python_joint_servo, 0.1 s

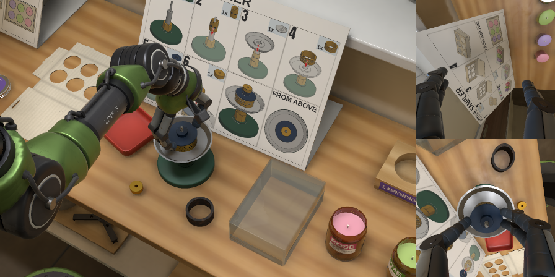R joints -28 1 77 -24 -45 -140, 475 -49 111, -3 0 -100, -100 0 3, 50, tips 0 -33 145, 12 34 147, -12 33 147. L joints 41 1 105 -28 -108 -46, 383 547 280, 34 29 -89, -94 11 -33, 126, tips 0 75 145, 12 -74 147, -12 -74 147. Torso joints 819. Base. Camera 39 -726 1154, 35 48 -80, 77 -64 -4
right.servo_j([-0.480, 0.017, 1.337, -0.417, -0.784, -2.452])
right.gripper.move(0.050)
right.move_thumb(0.000, -0.033, 0.145)
right.move_index(0.012, 0.034, 0.147)
right.move_middle(-0.012, 0.033, 0.147)
left.servo_j([0.717, 0.021, 1.825, -0.480, -1.881, -0.805])
left.gripper.move(0.126)
left.move_thumb(0.000, 0.075, 0.145)
left.move_index(0.012, -0.074, 0.147)
left.move_middle(-0.012, -0.074, 0.147)
torso.move(0.819)
base.move(0.000, 0.000, 0.000)

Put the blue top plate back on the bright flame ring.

right.servo_j([-0.481, 0.018, 1.332, -0.419, -0.780, -2.450])
right.gripper.move(0.035)
right.move_thumb(0.000, -0.029, 0.144)
right.move_index(0.012, 0.029, 0.146)
right.move_middle(-0.012, 0.029, 0.146)
